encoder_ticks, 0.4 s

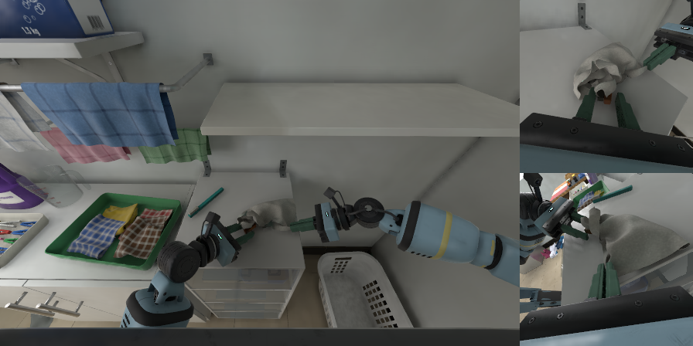R joints 72 55 -82 105 -54 34 -59, 435 -109 902, 7 88 -47, 95 -20 -22, 2. L joints 11 4 -17 125 32 -62 150, 426 44 898, 60 -65 -46, -74 -67 -1, 33. Torso joints 472. Base. Head 0 43. Camera 152 0 1397, 73 0 -68, 0 -100 0
2871,2671,1119,3241,1432,2432,1377,2,2174,2092,1859,3472,2407,1342,3754,33,472,0,0,2048,2048,2536

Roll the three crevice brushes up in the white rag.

2871,2670,1119,3240,1432,2432,1377,5,2173,2091,1858,3470,2406,1344,3753,0,472,0,0,2048,2047,2536
